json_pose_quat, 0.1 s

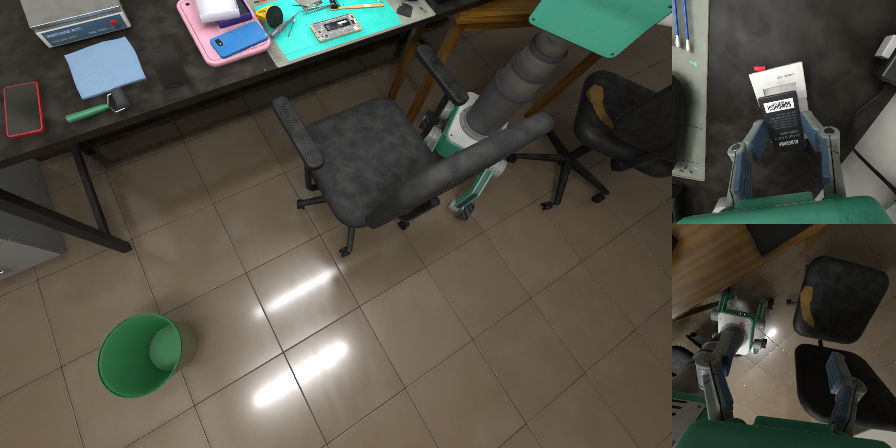R 355 -294 544, 0 0 -100, 0 -100 0, 101. L 36 930 327, 0 0 -100, 6 100 0, 41. Base. Camera -1079 294 895, 32 6 -94, 45 -89 10
{"right": {"position": [0.355, -0.294, 0.544], "rotation": [0.001, -1.000, -0.001, 0.000], "gripper": 0.101}, "left": {"position": [0.036, 0.930, 0.327], "rotation": [0.002, -0.030, -1.000, -0.002], "gripper": 0.041}, "base": [0.000, 0.000, 0.000]}

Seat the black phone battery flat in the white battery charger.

{"left": {"position": [0.038, 0.930, 0.320], "rotation": [0.002, -0.025, -1.000, -0.001], "gripper": 0.029}}
